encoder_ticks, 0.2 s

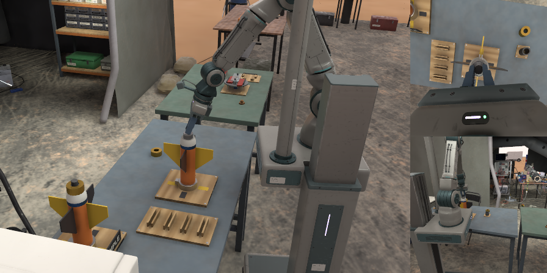R joints -79 21 15 125 -20 16 19, 39 477 1020, -2 35 -94, 100 4 0, 18. Torso joints 598. Base. Camera -1269 368 1685, 88 3 -47, 5 -100 3
1147,2282,2223,3465,1818,2228,2261,18,598,0,0,2048

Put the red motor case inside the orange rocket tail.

1145,2285,2221,3464,1818,2227,2262,0,598,0,0,2048
